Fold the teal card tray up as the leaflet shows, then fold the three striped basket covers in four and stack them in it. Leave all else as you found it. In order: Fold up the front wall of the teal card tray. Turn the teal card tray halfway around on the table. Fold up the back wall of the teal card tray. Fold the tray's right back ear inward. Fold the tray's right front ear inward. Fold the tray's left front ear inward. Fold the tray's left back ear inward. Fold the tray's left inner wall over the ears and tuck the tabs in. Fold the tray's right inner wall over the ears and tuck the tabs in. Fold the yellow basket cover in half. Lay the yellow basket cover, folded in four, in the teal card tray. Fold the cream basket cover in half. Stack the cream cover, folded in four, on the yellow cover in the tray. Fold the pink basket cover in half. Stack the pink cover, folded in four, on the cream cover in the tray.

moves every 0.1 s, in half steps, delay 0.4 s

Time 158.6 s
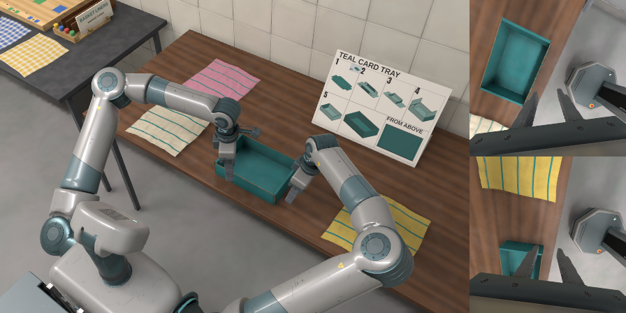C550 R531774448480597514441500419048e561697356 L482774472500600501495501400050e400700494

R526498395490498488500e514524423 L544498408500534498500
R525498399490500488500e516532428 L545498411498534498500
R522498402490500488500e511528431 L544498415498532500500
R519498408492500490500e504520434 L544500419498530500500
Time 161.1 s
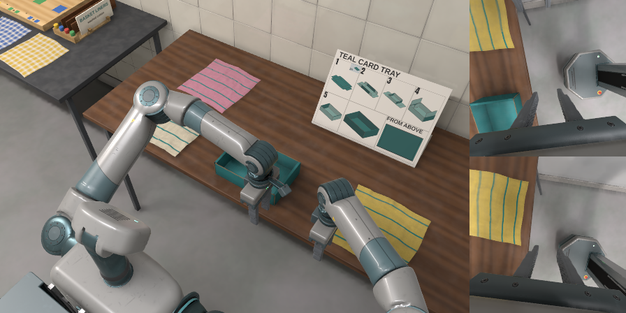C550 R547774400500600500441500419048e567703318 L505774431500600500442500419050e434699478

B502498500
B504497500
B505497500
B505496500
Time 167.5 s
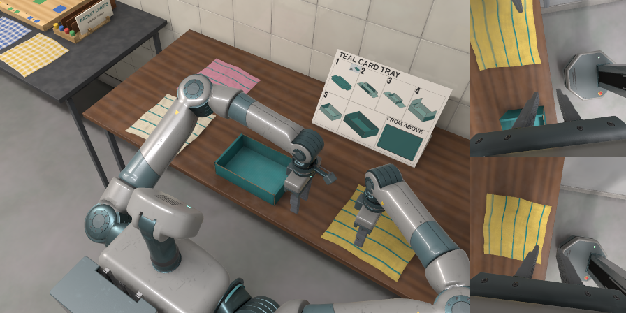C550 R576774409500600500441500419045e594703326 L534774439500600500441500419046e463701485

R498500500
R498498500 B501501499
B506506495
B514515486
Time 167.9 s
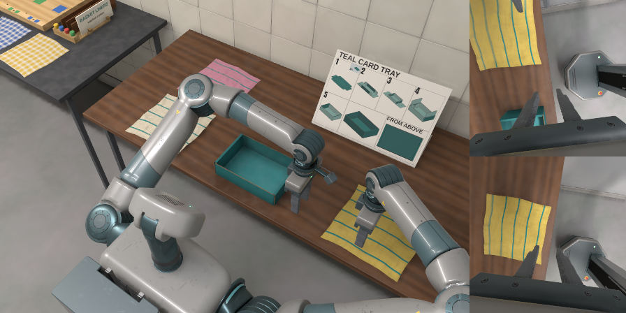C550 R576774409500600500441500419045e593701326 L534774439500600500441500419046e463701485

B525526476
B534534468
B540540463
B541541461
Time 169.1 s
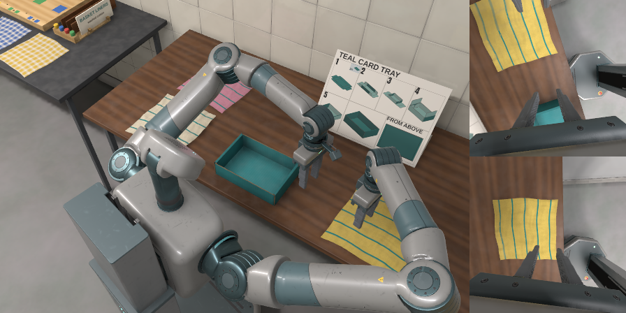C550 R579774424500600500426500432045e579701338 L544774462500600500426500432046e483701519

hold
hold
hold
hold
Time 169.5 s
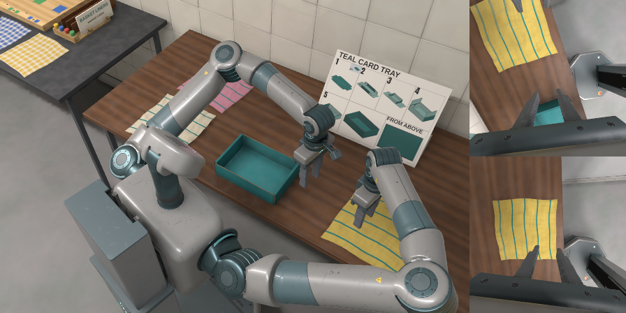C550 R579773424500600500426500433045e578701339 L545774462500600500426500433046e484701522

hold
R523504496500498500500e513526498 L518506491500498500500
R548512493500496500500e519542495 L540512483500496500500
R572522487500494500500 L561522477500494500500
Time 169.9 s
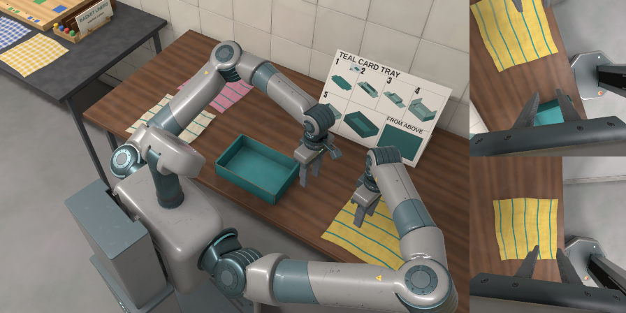C550 R579774424500600500426500433045e578701340 L545774463500600500426500433046e484701522

R580528484500492500500 L568528472500492500500
R582534487500492498500e519550495 L568536472500492500500
R580540486500492498500e520552500 L568540474500492498500
R579546488500492498500 L568546476500490498500
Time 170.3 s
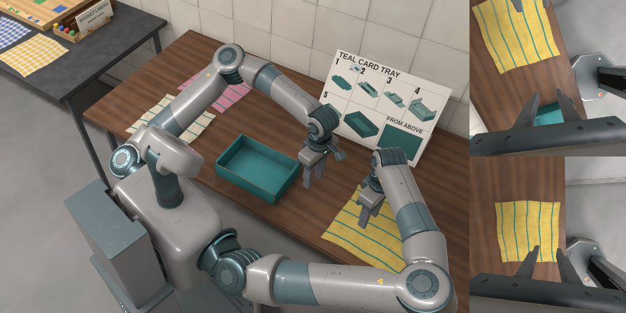C550 R583774424500600500426500432045e580704339 L547775461500600500426500432046e486702520

R579550488500492498500 L565550478500490498500
R575554490500490498500 L561554481500490498500
R569556492500490498500 L554556486500492498500
R560560493500492498500 L547558488500492498500e532546459
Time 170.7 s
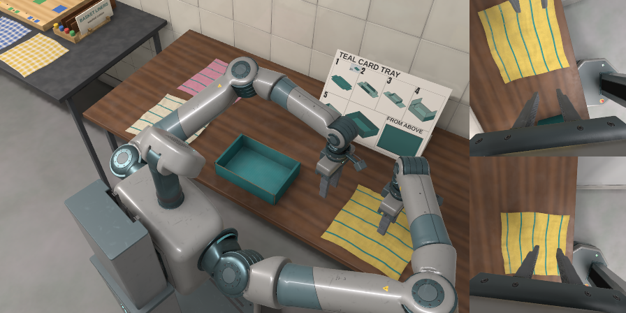C550 R599781421499600500430500428045e583712338 L561782456499600500430499429046e495708511

R552562495500492498500 L540562491500492498500e529546463
R545562496500492498500 L534562492500492498500e524546468
R537560499500492498500 L529558495500494498500e521548473
R522552500 L517548497500496498500e515538483
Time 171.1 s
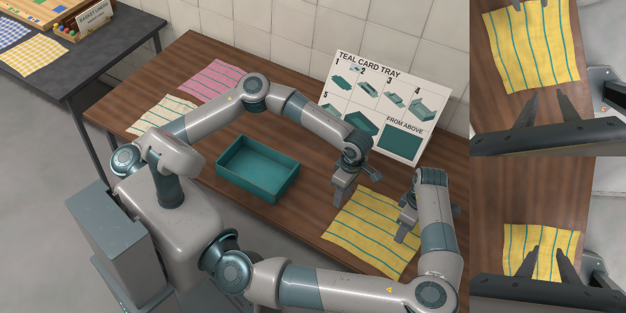C550 R612791420499600500434500425045e585719339 L572792453499600500434499425046e502716503

R508540500 L508538500e510528490
R500528500 L500528500
R496522499 L496522501
R498516500 L496514499
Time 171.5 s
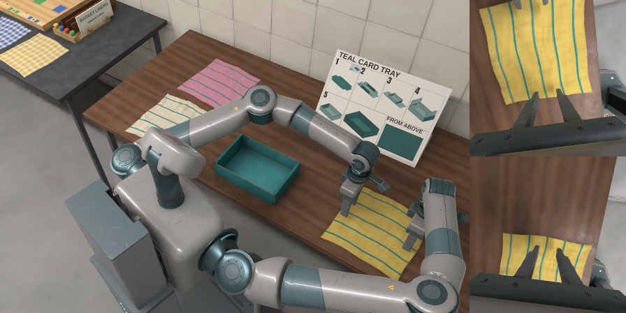C550 R620802419500600500438500422045e587723341 L579802452499600500438500422046e507723497

R498510500 L498510500
R498504500 L498506500
hold
hold
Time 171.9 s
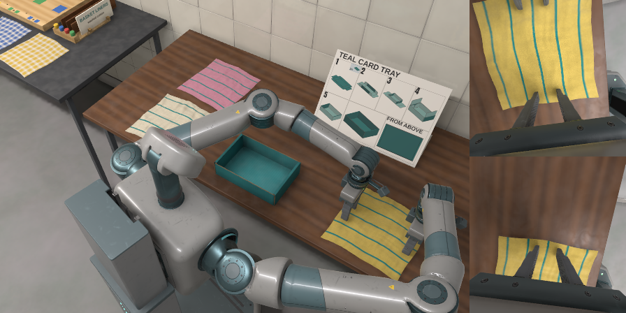C550 R621808419500600500438500421045e588726341 L579808452500600500438500422046e508727496

hold
hold
R498498502
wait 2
R498500502
R498500502500500500492 L498500502500500500490
L498502502500500500490
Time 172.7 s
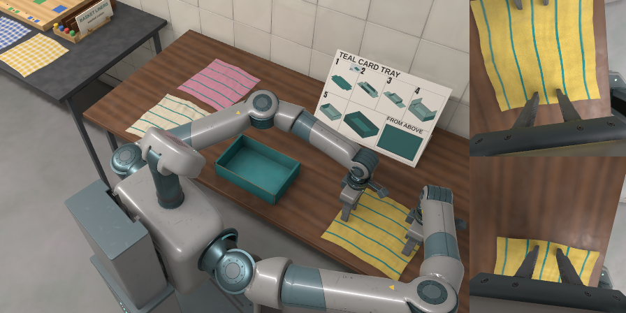C550 R621809419500600500438500421045e588726341 L579809452500600500438500422046e508728497

L498502500500500500493
R498500500500500500503 L498500500500500500504
R498500500500500500494 L498500500500500500494
R498500500500500500490 L498500500500500500490
hold
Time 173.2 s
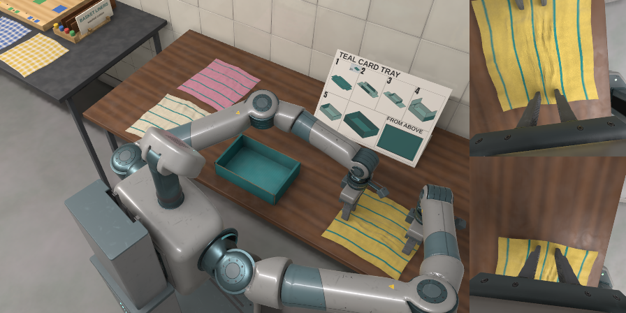C550 R621809419500600500438500421037e588726342 L579809452500600500438500422037e508728497

R498500500500500500504 L498500500500500500503
R498500500500500500495 L498500502498500500494
R498500500500500500490
hold
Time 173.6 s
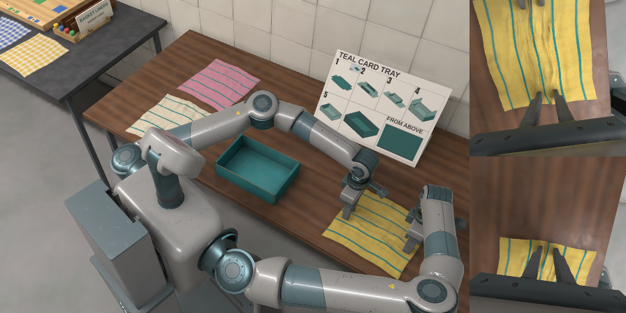C550 R621809419500600500438500421029e588726342 L579809452500600500438500422030e508728496

R498500500500500500504
R498500500500500500495 L496502499500500500492
R498500500500500500490
R498500500500500500490
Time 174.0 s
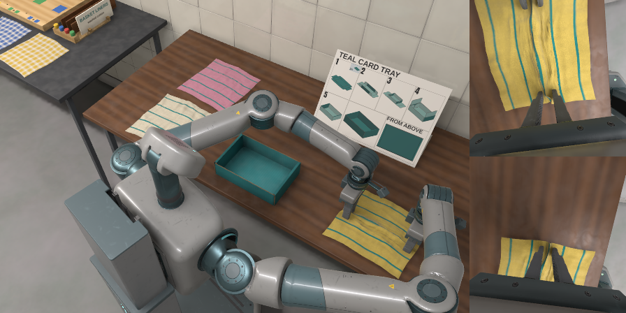C550 R621809419500600500438500421022e588726342 L579809452500600500438500422024e508728497

R498500500500500498503
hold
hold
L498500500500500500503
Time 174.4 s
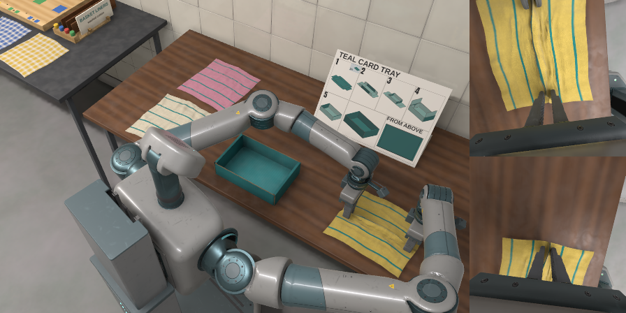C550 R621809419500600500438500421015e588726342 L579809452500600500438500422017e508728497

R498500500500500500490 L498500500500500500494
R498500500500500500490 L498502500500500500491
R498500500500500500504
L496500501500500500503
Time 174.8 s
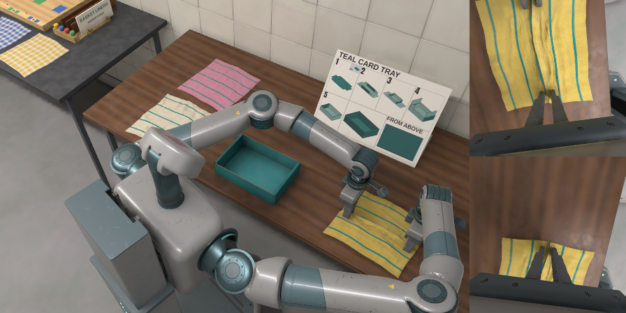C550 R621809419500600500438500421019e588726342 L579809452500600500438500422017e508728497

R498500500500500500494 L496500501500500500495
R498500500500500500494 L498500502500500500494
R498500500500500500495 L498500500500500500494
hold
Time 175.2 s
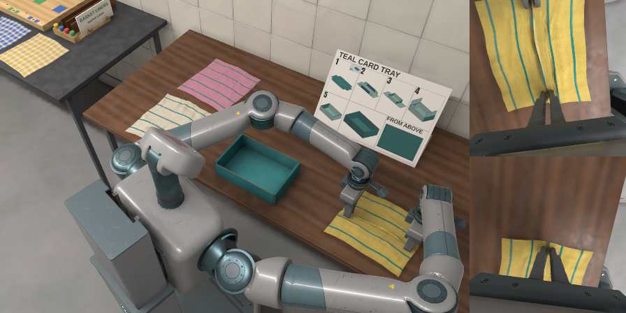C550 R621809419500600500438500421013e588726342 L579809452500600500438500422010e508728496

hold
hold
hold
hold
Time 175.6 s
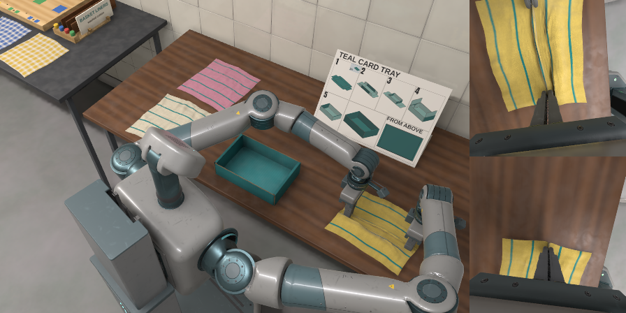C550 R621809419500600500438500421002e588726342 L579809452500600500438500422003e508728496

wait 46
R498486498 L498486502
R498470498 L498470502
R498454500 L498454502
R496444499e495476503 L496444501
R496440501 L494440501
R496438499 L494438501500498500500e493468493
R494434501 L490434500e491462492
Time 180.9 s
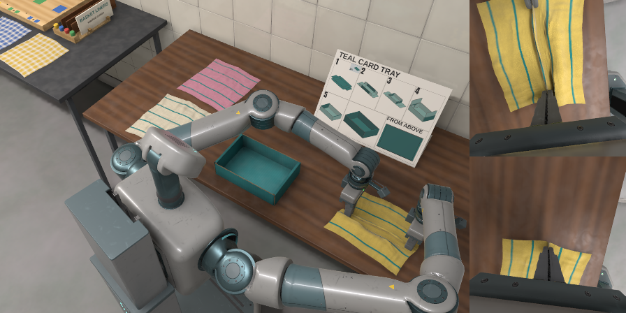C550 R621808419500600500438500421002e588726342 L580807452500600500438500422002e508727496

R488428500 L486428499
R482428501500498500500 L480428498500498500500
R478430500 L474432499
R474442499 L469442500
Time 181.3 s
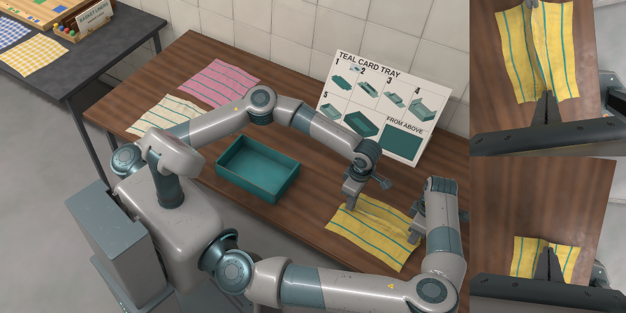C550 R621800419500600500438500421002e587722341 L579799452500600500438500422002e507722496

R471452501498498500500 L465454500500498500500
R465464500 L462464499
R461470501 L457472500e482474519
R453476501 L449476501e479472523
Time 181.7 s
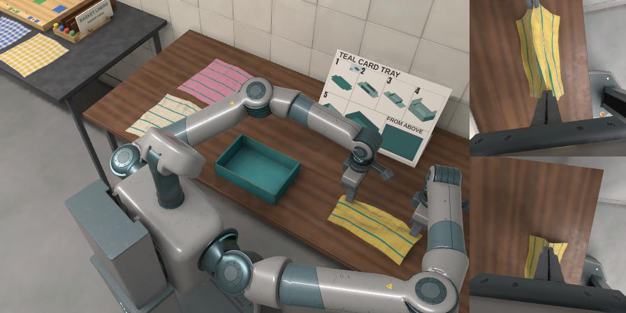C550 R619786419500600501439501421002e586718340 L577786452500600500439500421002e504715497

R445478502500498500500 L443478500
R439480501e492488490 L437482500500498502500
R435482502e492488490 L433484500
R433486502e493488493 L431486501
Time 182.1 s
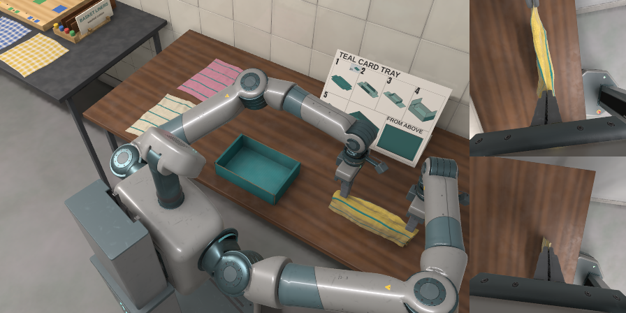C550 R614780419500600500440500420002e584715339 L572780451500600500440500420002e501709500

R431488501 L429488501
R429490501 L427490501
R429492501 L427492501
R430494503 L429494501
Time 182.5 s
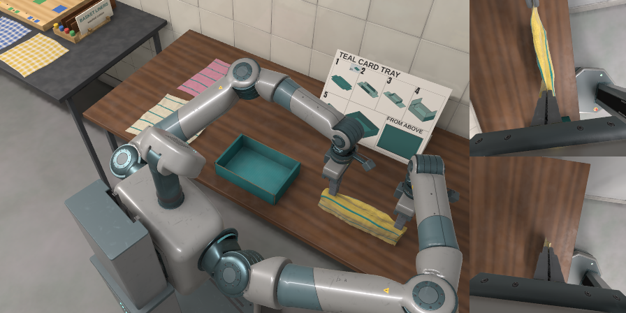C550 R604776420501600500440500420002e583713337 L561776451500600500440500420002e495704506

R435496502500498502500 L435496502
R453498501 L453498501500498500500
hold
R492498500500500500500
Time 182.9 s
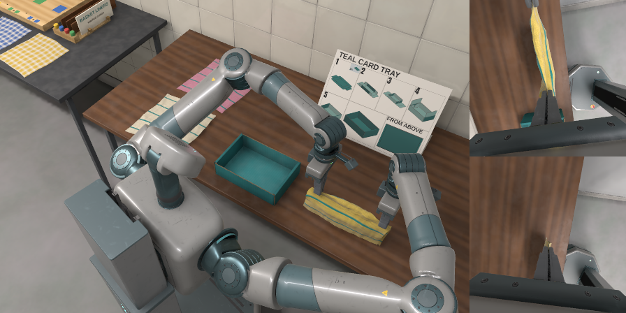C550 R592775420501600500440501420002e582712336 L549774451501600500441500420002e490700512

L498498500500500502500
hold
hold
L496498501
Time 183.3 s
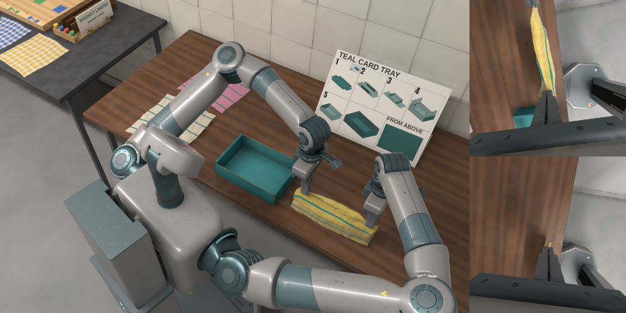C550 R584774420500600500441500419002e581711335 L540774451501600500441501419002e486698516

hold
hold
hold
hold
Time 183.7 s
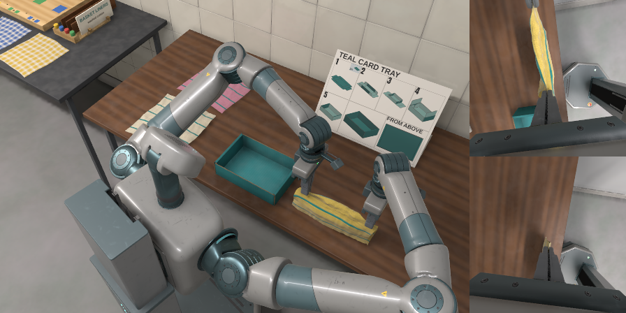C550 R584775420500600500441500419002e581711335 L541774451500600500441500419002e486698516

hold
hold
R496512497 L496512497e503502496
R494526497 L494526497
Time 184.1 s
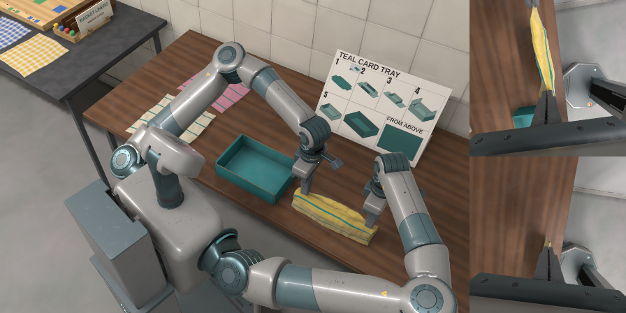C550 R584774420500600500441500419002e581711335 L541774451500600500441500419002e486698516

R494534497498500502500e505510505 L494536497498500502500
R498534500495500505500e507504516 L498534500495500505500
R504528509488500508500 L502530509488500508500
R511524518486500510500 L509526518486500510500
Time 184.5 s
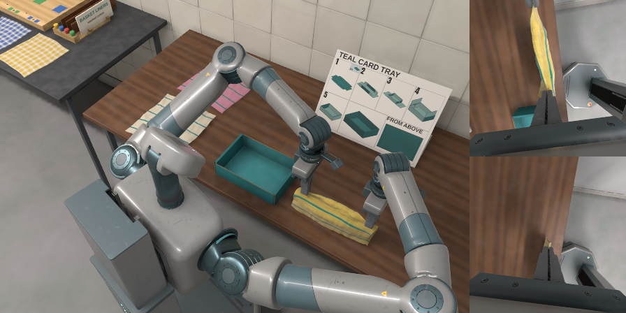C550 R584775420500600500441500419002e581711335 L540775451500600500441500419002e486698516

R517522528484500511500 L517522530484500511500
R521522530481500513500 L520522532481500513500
R521524530481500513500 L522522533481500515500
R521524530481500513500 L520526532481500515500
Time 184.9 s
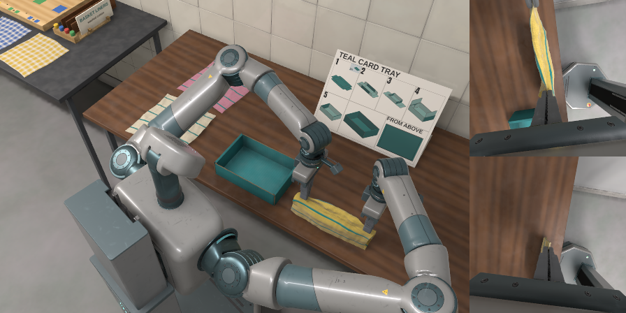C550 R583780420498600498441497419002e583712337 L540780451498600498441497419002e488702518

R521526530479500514500 L521528530481500515500
R521528530479500514500 L519528530479500514500
R520528532479500514500 L519530530479500514500
R519530530481500513500 L519530530479500514500
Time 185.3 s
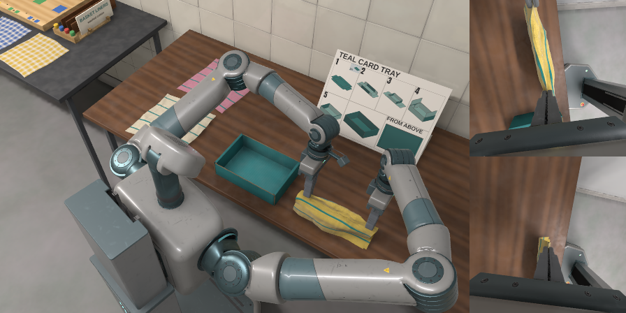C550 R587785425490598486442483420002e586711350 L544785456490599486442483420002e489712523

R517530528481500513500e509518593 L517532528481500515500e514556501
R517532528481500513500 L517530528481500515500
R517530528479498512500 L517532528481500513500
R517530528481498513500 L517532528481500513500
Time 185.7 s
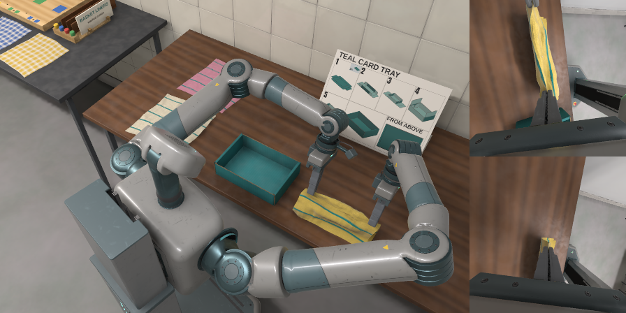C550 R591790430481595474444468424002e589712365 L548790462481595474444468424002e490723527

R518530526481500513500 L517532528483500513500
R518530526484500511500 L516530525486500512500
R518530524484500509500 L516528525486500510500
R516526525486500510500 L516528523486500510500
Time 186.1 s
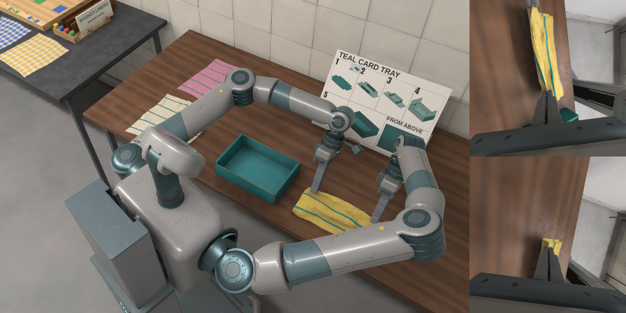C550 R594795435473590465447456428002e590716380 L551795466474589464447455428002e492733527

R516524523486500508500 L516524523488500510500
R514520521488500508500 L514520523490500508500
R508512514 L507512516493500505500
hold
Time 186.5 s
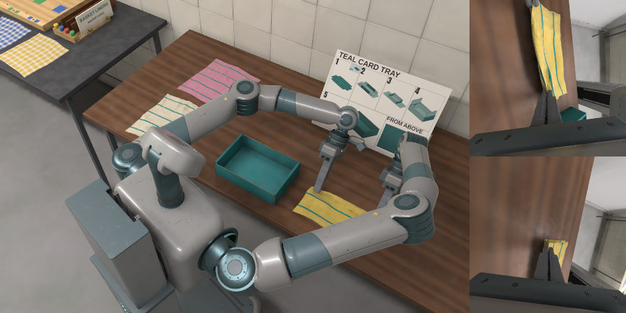C550 R598802440466582454452443434002e590723394 L555802471466582454452443434002e495742525

R498498502
hold
hold
hold
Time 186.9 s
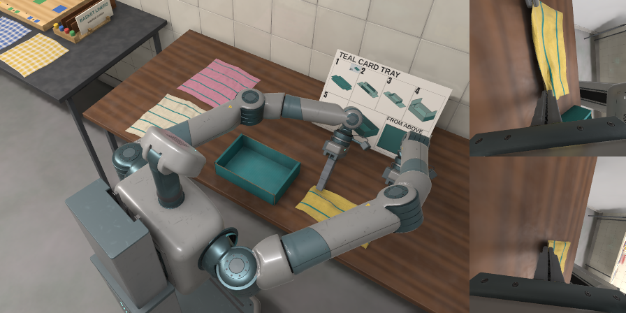C550 R601806444462577449455436438002e589730405 L558805475462577448455436438002e499748520

hold
hold
hold
L496498501
hold
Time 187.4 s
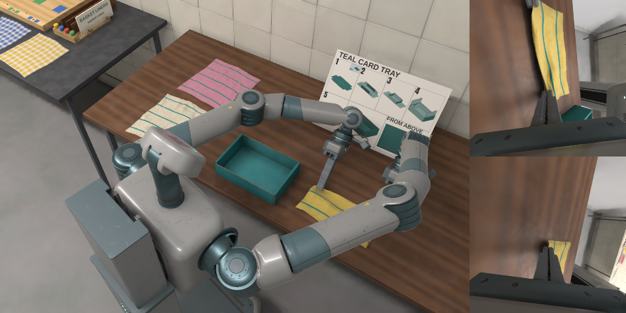C550 R601806444462577449455436438002e589730406 L558806476462576448455436438002e499749520

hold
R496496497500500500514 L494496499500500500514
R496494497 L494494497
R495490495 L495492495
R494488497 L494488497
R498482502 L498484502
R504478509 L502476509
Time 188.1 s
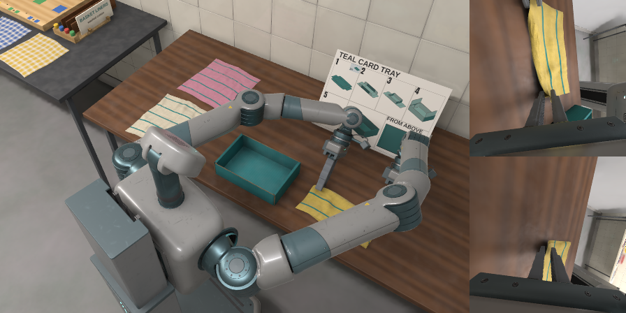C550 R601806444462577449455436438016e589730406 L558806476462577448455436438016e499748520

R511466518 L511466518
R516456525500498500514 L515454527502500498514
R512456525506492499500 L507442530509500494500e506454491
R503460517513488498500 L494432531516500489500e487436516
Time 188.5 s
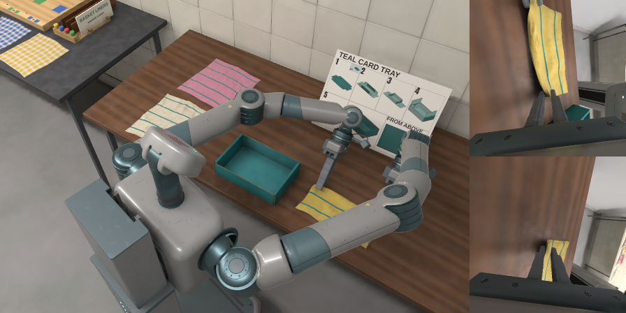C550 R601804444462577449455436438016e589729405 L558804475462577448455436438016e498748521

R496464509518482499500 L482424531521500484500e469420537
R493464507520480500500 L476422532524500482516
R491466504522480500500 L469430537524500482500
R491468506523478498500 L464442540524500482500
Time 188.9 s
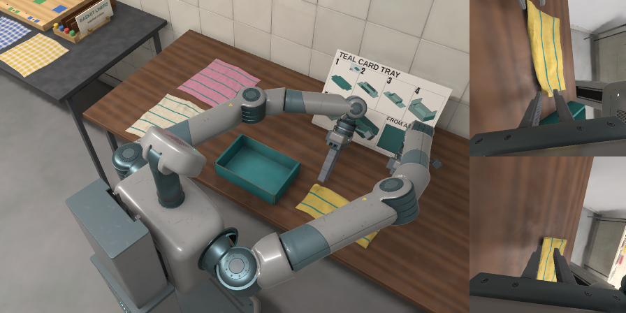C550 R604798448463578449456437436030e587728409 L560796480464579450454438436030e500743519

R488470508525478499500e501468464 L454450540519500485500
R488472508525476499518 L443454542517500487500
R486478508524474500500 L429458544514500490500e429454556
R484484507524472500500 L416462547512500490500e420456560
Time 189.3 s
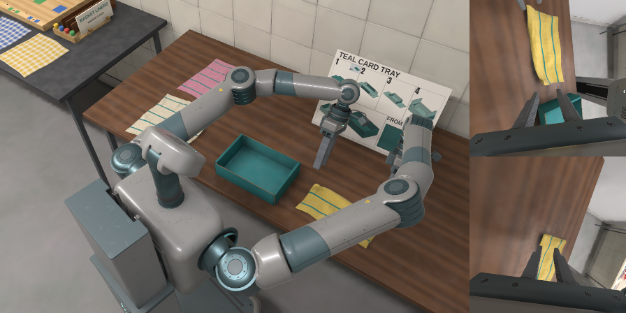C550 R603792449469584455464446424030e588722404 L556784486472588462448453429046e492729526

R480488507522470500500 L404464547512502490500
R477488504520468500500 L395466550514502490500
R471490503518464499500 L387468550514500490500
R467492502516464499500 L383472551514500490500e385468558
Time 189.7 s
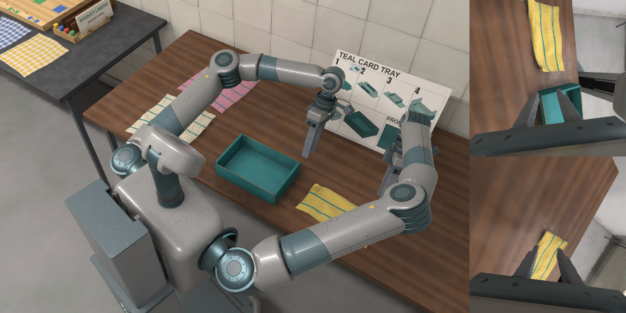C550 R601788451475590464477458412048e588716396 L546776493480594472445465424046e481719536

R465492502518464499500 L380478553514500490500
R462492499518464499500 L380482553514500490500
R460494499518462499500 L384484556512500492500
R460494499518462499500 L388488554509500494500e385498538
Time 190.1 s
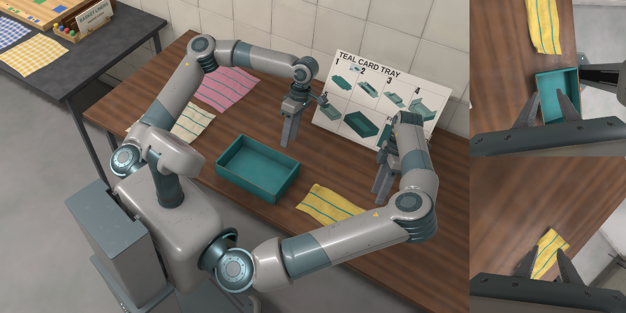C550 R598786451482594471495470405048e589714389 L529771502486597480443476422046e463712547

R460494499518462501500 L392490557509500496500e388504532
R460494499518464501500 L394492555507500497500e387508528
R460496499518464499500 L396492556507500497500e388514524
R461496501516464499500 L398492554e391518518
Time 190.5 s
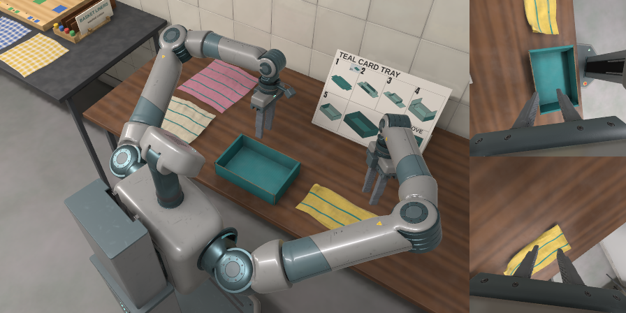C550 R591786451489597478517480403048e589713382 L508768511492599488442486420046e441708556

R464498499514464499500 L400494555506500499500
R467502500513466498500e501504482 L402494555504500499500
R469504500511466498500e501502486 L407494554507500497500
R471508501509466498500e502504490 L409494552
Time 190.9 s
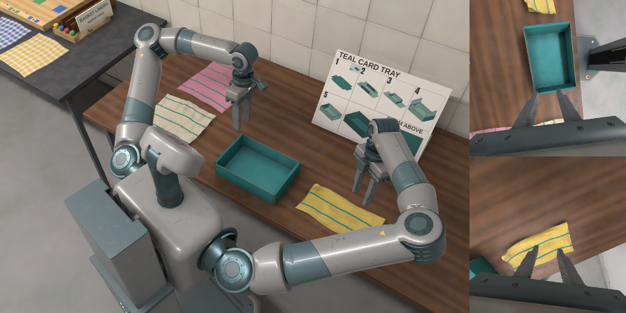C550 R585785451492599486535489407048e590713376 L492766519495600492441490420046e420709562

R474512499509466498500e503510496 L411496551507500497500
R476516500509468498500e503512494 L416496549
R478518500507468497500 L418498548505500497500
R478518500506470499500 L423496545504500499500
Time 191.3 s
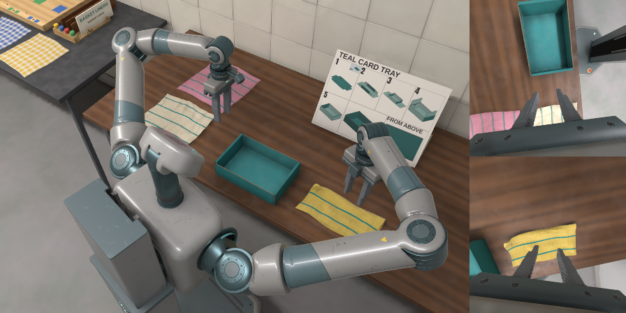C550 R580785451496600493554496416048e590714372 L475766529497600494441494419046e400713564

R478516500506472499500 L427496543504500499500
R480516500506476499500 L434498538504500499500
R486512499504482499500 L454498526
hold
